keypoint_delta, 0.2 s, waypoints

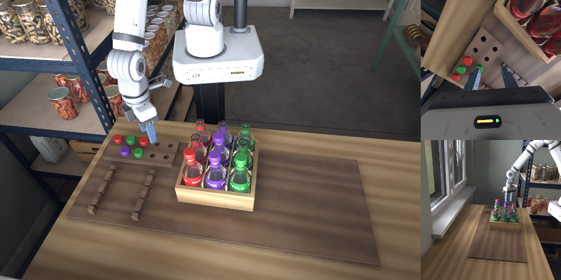R -210 560 565, 1 100 0, 57 0 -82, 48. Camera 702, -4 73 69, 100 5 0

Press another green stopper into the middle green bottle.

R461531513498500499498501499
